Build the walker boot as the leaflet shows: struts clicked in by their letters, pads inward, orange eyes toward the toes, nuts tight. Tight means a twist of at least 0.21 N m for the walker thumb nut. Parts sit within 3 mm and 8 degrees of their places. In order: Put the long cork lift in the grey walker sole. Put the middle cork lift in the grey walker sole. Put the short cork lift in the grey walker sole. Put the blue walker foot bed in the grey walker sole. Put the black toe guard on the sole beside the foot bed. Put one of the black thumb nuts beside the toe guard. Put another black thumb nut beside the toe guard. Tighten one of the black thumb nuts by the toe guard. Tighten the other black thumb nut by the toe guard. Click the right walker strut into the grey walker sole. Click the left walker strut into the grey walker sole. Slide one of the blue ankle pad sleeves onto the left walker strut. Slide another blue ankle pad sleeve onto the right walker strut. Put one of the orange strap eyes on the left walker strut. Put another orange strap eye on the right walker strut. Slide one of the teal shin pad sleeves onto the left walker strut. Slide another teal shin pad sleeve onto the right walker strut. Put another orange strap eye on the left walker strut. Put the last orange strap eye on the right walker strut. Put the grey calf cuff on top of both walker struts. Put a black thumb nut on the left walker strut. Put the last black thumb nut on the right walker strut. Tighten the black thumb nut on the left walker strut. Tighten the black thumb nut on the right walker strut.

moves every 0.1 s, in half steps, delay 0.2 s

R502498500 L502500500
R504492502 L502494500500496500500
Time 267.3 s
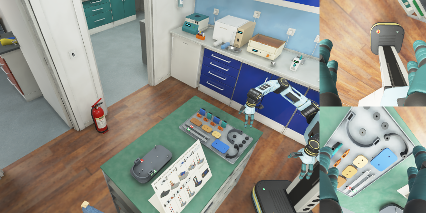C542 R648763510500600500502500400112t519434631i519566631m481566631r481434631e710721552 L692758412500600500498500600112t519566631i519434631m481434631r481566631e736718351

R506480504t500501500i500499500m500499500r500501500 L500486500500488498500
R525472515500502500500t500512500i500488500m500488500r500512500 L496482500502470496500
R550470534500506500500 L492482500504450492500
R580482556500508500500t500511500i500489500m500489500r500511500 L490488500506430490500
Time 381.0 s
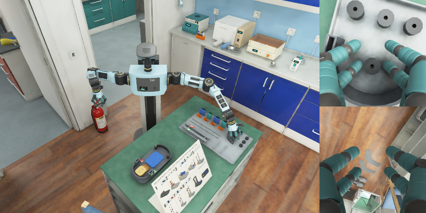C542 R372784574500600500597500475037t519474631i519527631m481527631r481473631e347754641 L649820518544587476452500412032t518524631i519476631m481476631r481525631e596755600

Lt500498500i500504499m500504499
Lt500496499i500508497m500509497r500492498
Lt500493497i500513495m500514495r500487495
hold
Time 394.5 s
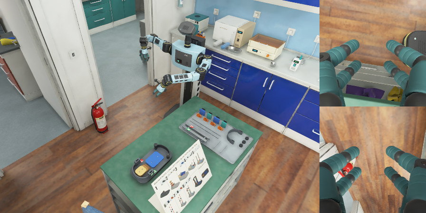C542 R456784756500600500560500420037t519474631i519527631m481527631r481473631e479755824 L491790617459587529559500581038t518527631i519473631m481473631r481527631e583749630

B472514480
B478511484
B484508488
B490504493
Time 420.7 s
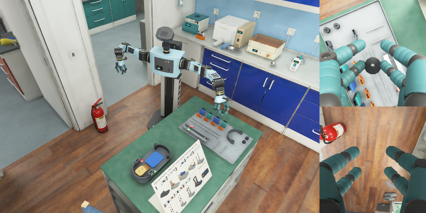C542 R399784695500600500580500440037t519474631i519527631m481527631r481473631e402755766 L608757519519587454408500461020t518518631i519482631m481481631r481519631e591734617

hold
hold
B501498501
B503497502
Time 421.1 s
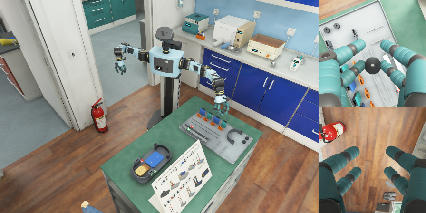C542 R399784694500600500580500440037t519474631i519527631m481527631r481473631e402755766 L609757519520587454408500461020t518518631i519482631m481481631r481519631e590734617

B504497503
B505496503
B506495504
Lr500479492 B507495505
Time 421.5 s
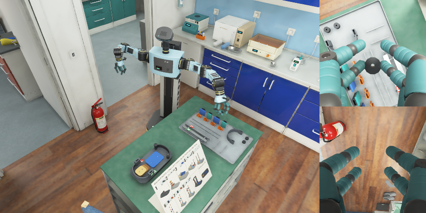C542 R398784693500600500580500440037t519474631i519527631m481527631r481473631e400755764 L608757519520587454408500460020t518518631i519482631m481481631r481519631e590734616

B507495505
B508494505
B508493505
B509493506
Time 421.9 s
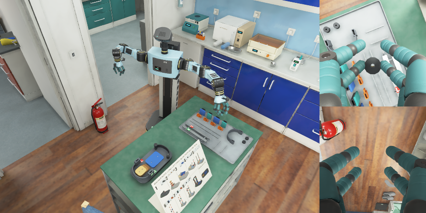C542 R395784689500600500581500441037t519474631i519527631m481527631r481473631e396755760 L608757518520587455409500459020t518518631i519482631m481481631r481519631e587734615

B509493506
B509493506
Lr500479491 B508493505
B508493505
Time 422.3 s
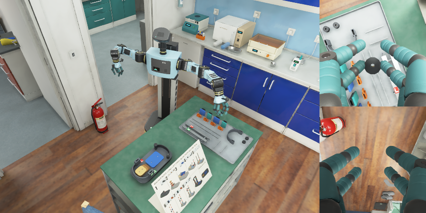C542 R392784685500600500582500443037t519474631i519527631m481527631r481473631e392755757 L607757518521587455409500458020t518518631i519482631m481481631r481519631e586734614

B508494505
B507495505
B506495504
Lm500520492 B505496504
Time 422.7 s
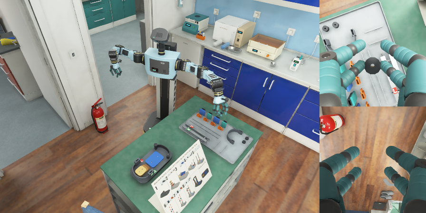C542 R388784681500600500583500444037t519474631i519527631m481527631r481473631e388755753 L606757517522587455410500456020t518518631i519482631m481481631r481519631e583734614

B505496503
B504497502
hold
B501499501
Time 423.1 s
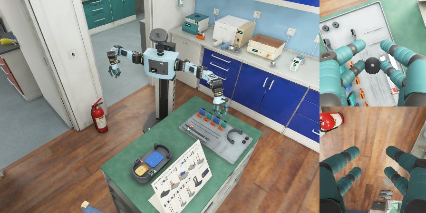C542 R386784678500600500583500445037t519474631i519527631m481527631r481473631e385755751 L606757517522587455410500455020t518518631i519482631m481481631r481519631e582734613

hold
B501499501
B502499501
B503498502
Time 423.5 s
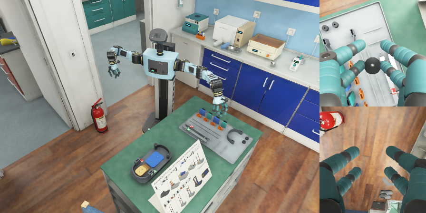C542 R385784678500600500584500445037t519474631i519527631m481527631r481473631e384755750 L606757516522587455411500455020t518518631i519482631m481481631r481519631e582734613

Lm500520491 B504497503
B505495504
B507495504
B507494504
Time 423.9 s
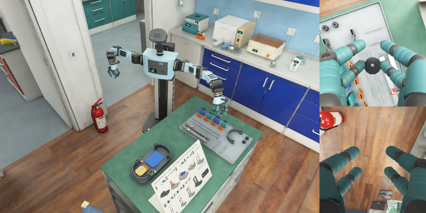C542 R385784676500600500584500445037t519474631i519527631m481527631r481473631e383755748 L606757516523587456411500455020t518518631i519482631m481481631r481519631e581734612

B508494505
B508494505
B508494506
B508493506
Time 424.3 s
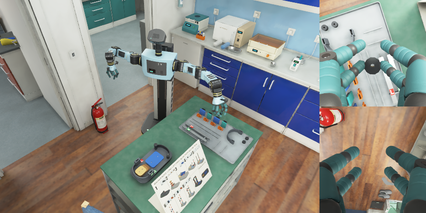C542 R382784673500600500584500446037t519474631i519527631m481527631r481473631e379755745 L605757515523587456411500454020t518518631i519482631m481481631r481519631e579734611

Lm500521492 B509493506
B509493505
B509493505
B508493505
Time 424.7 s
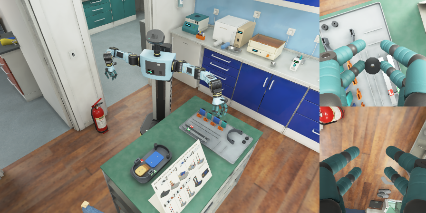C542 R378784668500600500585500448037t519474631i519527631m481527631r481473631e374755739 L604757515524587456412500452020t518518631i519482631m481481631r481519631e576734610

B508494505
B507495505
B506495505
B505495504
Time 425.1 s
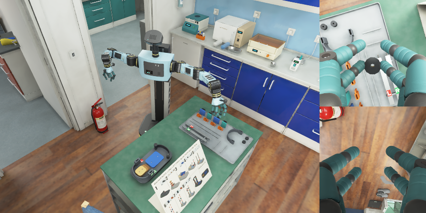C542 R376784664500600500586500449037t519474631i519527631m481527631r481473631e371755736 L603757514525587457413500451020t518518631i519482631m481481631r481519631e575734609

B505496503
B504497502
hold
B501499501
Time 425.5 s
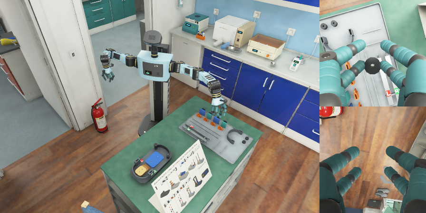C542 R374784661500600500587500450037t519474631i519527631m481527631r481473631e368755733 L603757514525587457413500450020t518518631i519482631m481481631r481519631e573734608

hold
hold
B501500500
Lm500522492
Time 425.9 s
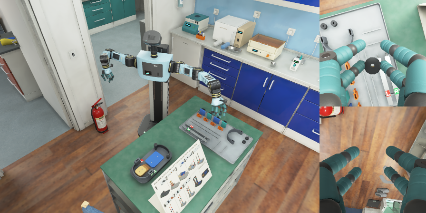C542 R373784661500600500587500450037t519474631i519527631m481527631r481473631e367755732 L603757513525587457414500450020t518518631i519482631m481481631r481519631e573734608

B502499501
B502498502
B502498502
B502498501
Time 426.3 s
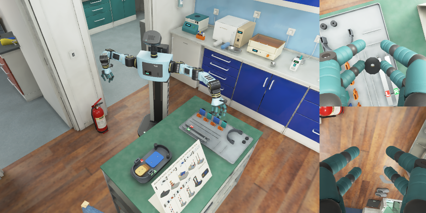C542 R373784660500600500587500451037t519474631i519527631m481527631r481473631e366755731 L603757513525587457414500450020t518518631i519482631m481481631r481519631e572734608

B503497502
B504497502
Lm500522491 B504497503
B504497502
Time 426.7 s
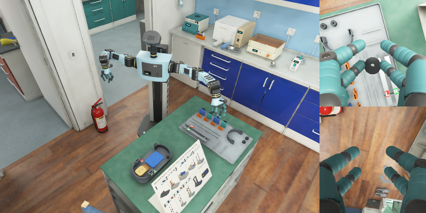C542 R372784659500600500587500451037t519474631i519527631m481527631r481473631e365755730 L603757513525587457414500449020t518518631i519482631m481481631r481519631e572734607

B504496503
B505496503
B505496504
B506496504
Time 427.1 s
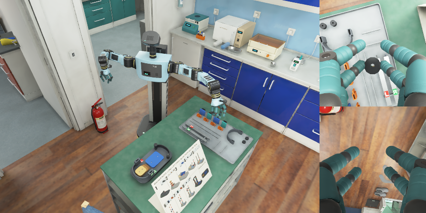C542 R370784656500600500588500452037t519474631i519527631m481527631r481473631e363755728 L602757513526587457414500448020t518518631i519482631m481481631r481519631e571734607

B506495504
B506495504
B506495504
Lm500522490 B507495504
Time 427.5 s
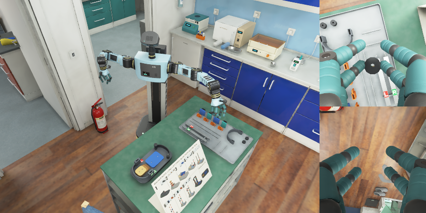C542 R368784653500600500588500453037t519474631i519527631m481527631r481473631e360755724 L602757512526587458415500447020t518518631i519482631m481481631r481519631e569734606

B508494505
B508494505
B508494505
B508493505
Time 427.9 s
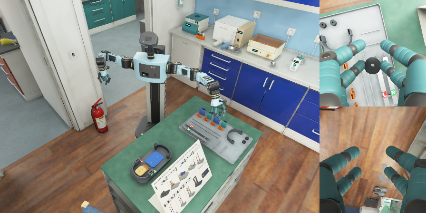C542 R366784649500600500589500454037t519474631i519527631m481527631r481473631e357755720 L602757511527587458416500446020t518518631i519482631m481481631r481519631e567734604

B509493506
B509493506
B509493506
B509492506
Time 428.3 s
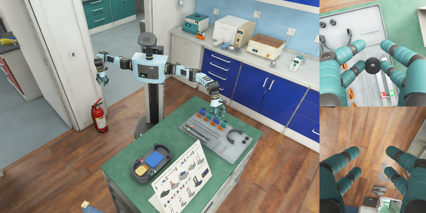C542 R363784645500600500589500455037t519474631i519527631m481527631r481473631e353755716 L601757511527587458416500445020t518518631i519482631m481482631r481519631e565734603

B510492507
Lr500478491 B510492507
B511492507
B511492507
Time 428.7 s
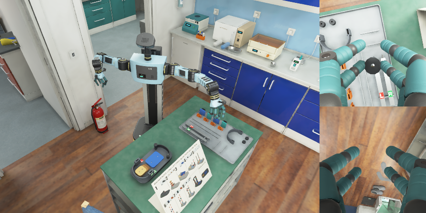C542 R360784640500600500590500457037t519474631i519527631m481527631r481473631e348755710 L600757510528587459417500444020t518518631i519482631m481482631r481519631e563734602

B511491507
B511491507
B511491507
B512491508
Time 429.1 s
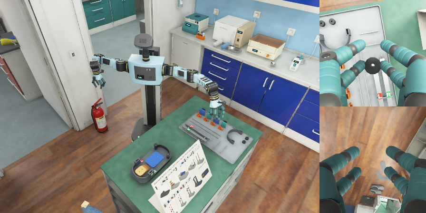C542 R357784634500600500591500458037t519474631i519527631m481527631r481473631e345755705 L600757509529587459418500442020t518518631i519482631m481481631r481519631e561734600

B512490508
B512490508
B512490508
B513490508
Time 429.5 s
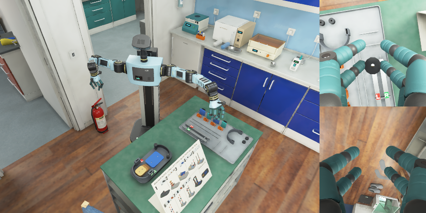C542 R354784628500600500592500460037t519474631i519527631m481527631r481473631e340755699 L599757508530587460420500440020t518518631i519482631m481481631r481519631e558734598

B513490508
B513490508
B513490509
B514489509
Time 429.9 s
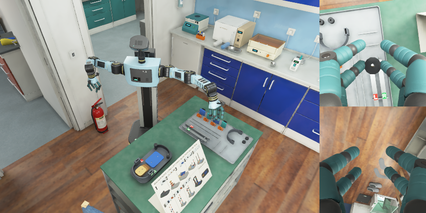C542 R350784620500600500593500463037t519474631i519527631m481527631r481473631e333755690 L598757506531587461421500438020t518518631i519482631m481481631r481519631e554734595

B514489509
B514489509
B514489509
B514489509
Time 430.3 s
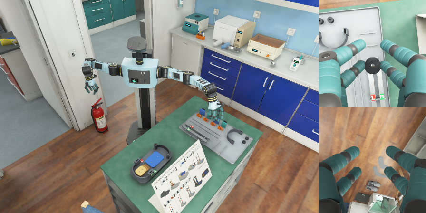C542 R347784614500600500594500465037t519474631i519527631m481527631r481473631e329755683 L597757505532587461423500437020t518518631i519482631m481481631r481519631e552734593

B514489509
B514489510
B514489510
B515489510
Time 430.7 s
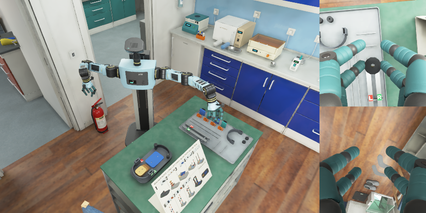C542 R342784605500600500595500468037t519474631i519527631m481527631r481473631e322755673 L596757503533587462425500434020t518518631i519482631m481481631r481519631e548734590

B515488509
Lr500477491 B515488509
B515488510
B515489510
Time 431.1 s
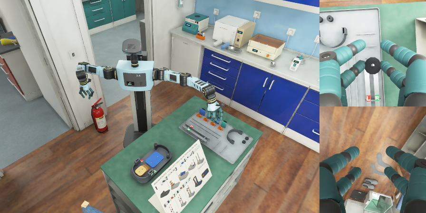C542 R340784597500600500595500470037t519474631i519527631m481527631r481473631e318755666 L595757502534587463426500433020t518518631i519482631m481481631r481519631e546734588

Lm500521490 B515488510
B515488509
B515488510
B515489510
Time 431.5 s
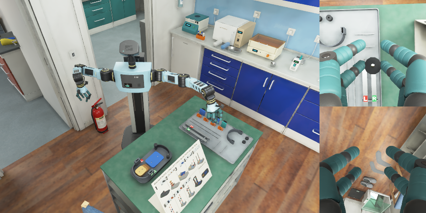C542 R336784588500600500596500473037t519474631i519527631m481527631r481473631e313755657 L594757500535587464428500431020t518518631i519482631m481482631r481519631e543734585

B515488510
B515488510
Lr500477490 B515488510
Lm500521491 B515488510
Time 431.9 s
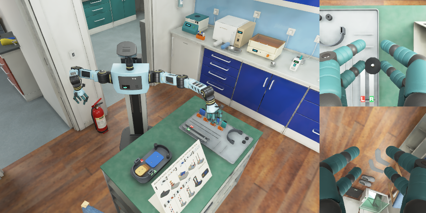C542 R333784578500600500597500476037t519474631i519527631m481527631r481473631e307755644 L594757498536587465430500428020t518518631i519482631m481482631r481519631e539734581

B515488510
B515488510
B515489509
B515488509
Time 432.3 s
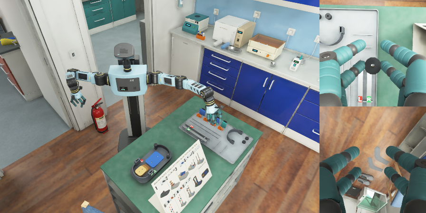C542 R330784570500600500598500478037t519474631i519527631m481527631r481473631e303755637 L593757497537587466432500427020t518518631i519482631m481482631r481519631e536734579

B515488510
B515488510
Lm500521492 B515489510
B515489509
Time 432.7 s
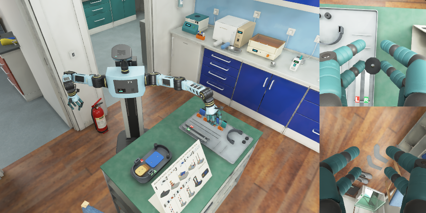C542 R327784560500600500598500481037t519474631i519527631m481527631r481473631e298755625 L592757495538587467434500424020t518518631i519482631m481482631r481519631e533734574

Lr500476490 B514489510
B514488509
B514488509
Lr500477490 B515489509
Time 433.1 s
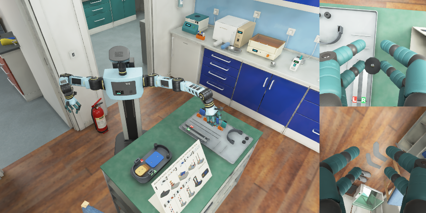C542 R325784551500600500599500484037t519474631i519527631m481527631r481473631e294755615 L592757494539587468437500423020t518518631i519482631m481481631r481518631e530734571

B514489510
Lm500522491 B514489509
B514489509
Lm500523491 B514490509
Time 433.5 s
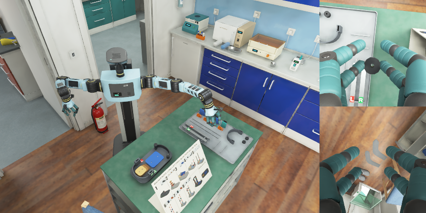C542 R323784544500600500599500486037t519474631i519527631m481527631r481473631e291755608 L591757492539587469438500421020t518518631i519482631m481481631r481518631e528734569

B513490509
Lr500478490 B513490508
B513489508
B513489509
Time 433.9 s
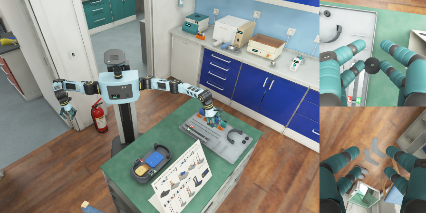C542 R321784535500600500599500489037t519474631i519527631m481527631r481473631e288755599 L591757491540587470440500420020t518518631i519482631m481481631r481518631e526734566

B513490509
B513491508
B512491507
B512490508
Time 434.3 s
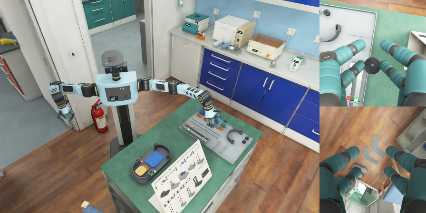C542 R320784527500600500600500491037t519474631i519527631m481527631r481473631e284755590 L590757489541587471442500418020t518518631i519482631m481481631r481518631e523734562

Lm500524491 B511490508
B511491508
Lm500524490 B511491507
B511491507
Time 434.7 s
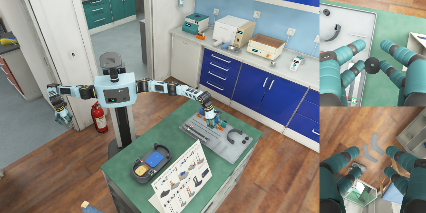C542 R319784519500600500600500494037t519474631i519527631m481527631r481473631e281755580 L590757488541587472444500417020t518518631i519482631m481481631r481518631e521734559

Lr500479490 B511492507
B511492507
B510492507
B510492506
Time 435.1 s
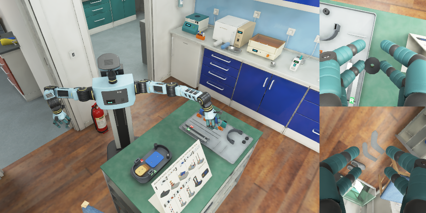C542 R318784513500600500600500495037t519474631i519527631m481527631r481473631e280755574 L589757486542587473446500416020t518518631i519482631m481481632r481518631e520734557

Lm500524489r500479491 B510493506
B509493506
B508493506
B508493506
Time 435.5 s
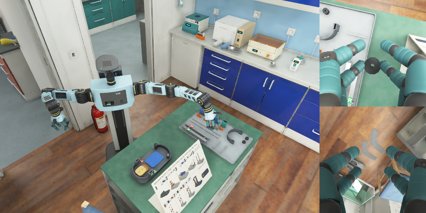C542 R317784506500600500600500497037t519474631i519527631m481527631r481473631e278755566 L589757485543587474448500415020t518518631i519482631m481481631r481518631e518734554

B509493505
B508494505
B508494505
B507494505
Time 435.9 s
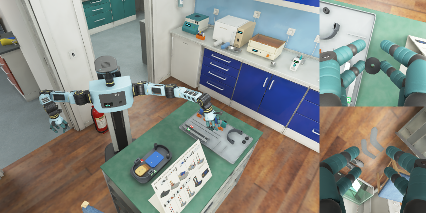C542 R317784501500600500600500499037t519474631i519527631m481527631r481473631e276755561 L589757484543587475449500414020t518518631i519482631m481481631r481519631e517734552

B507494505
B507495504
B507495504
B506495504
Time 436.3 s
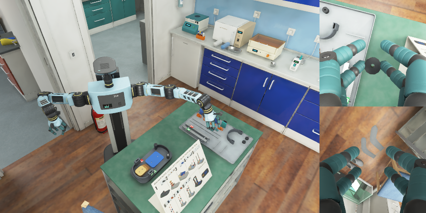C542 R316784497500600500600500500037t519474631i519527631m481527631r481473631e275755556 L589757483543587475450500413020t518518631i519482631m481481631r481519631e516734550

Lr500478492 B505496504
B505496503
B505496503
Lm500523489 B504496503
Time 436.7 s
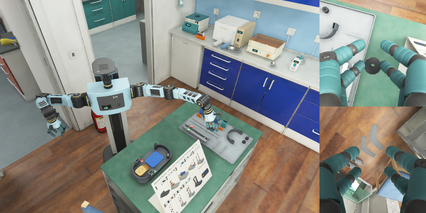C542 R316784492500600500600500501037t519474631i519527631m481527631r481473631e274755551 L589757482544587476451500413020t518518631i519482631m481482631r481519631e515734548

Lr500477491 B504497503
B504497502
Lm500522490 B504497502
Lr500476490
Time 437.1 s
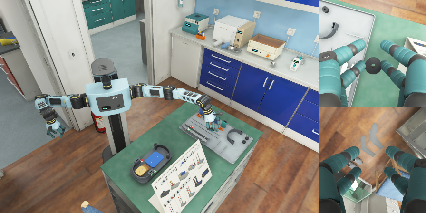C542 R316784490500600500600500502037t519474631i519527631m481527631r481473631e273755548 L589757482544587476452500412020t518518631i519482631m481483631r481520632e514734547

B502498502
B502498502
Lm500522491
B502499501
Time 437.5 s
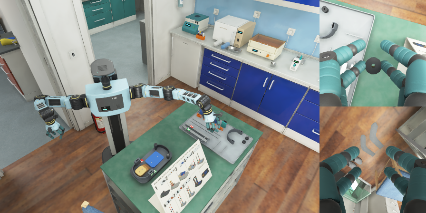C542 R316784488500600500600500503037t519474631i519527631m481527631r481473631e273755546 L589757482544587476452500412020t518518631i519482631m481482631r481520632e514734547

Lm500521491r500475489
hold
hold
Lm500521491
